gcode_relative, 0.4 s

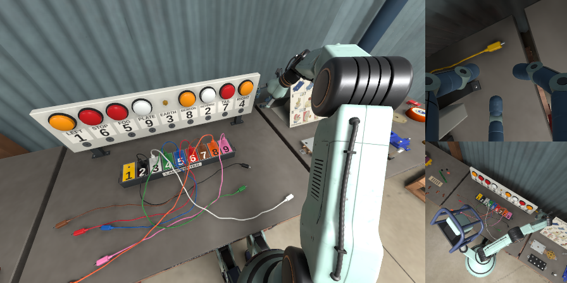R 602 -263 114, 46 19 -87, -68 -56 -48, 46, tips 0 -31 147, 27 15 146, -27 15 146. Base. Head -18 50. Camera 55 185 567, 61 -20 -76, -31 -95 0

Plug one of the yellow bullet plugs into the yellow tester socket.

G91 G1 X37.2 Y31.1 Z-30.2 A3.2 B7.3 C2.1 S46.0
